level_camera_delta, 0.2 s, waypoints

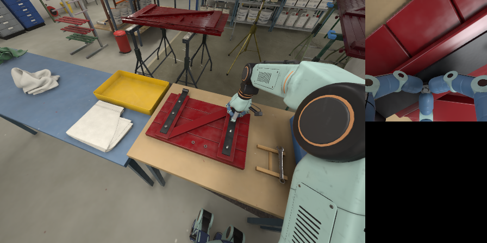R 262 534 411, 0 100 -1, -100 0 -8, 10, tips 0 -14 132, 11 6 133, -11 6 133. Base. Camera 582, 0 81 58, 100 0 0

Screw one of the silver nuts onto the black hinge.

R500500500500555499490t500507496i490494493m510494492 B500500500
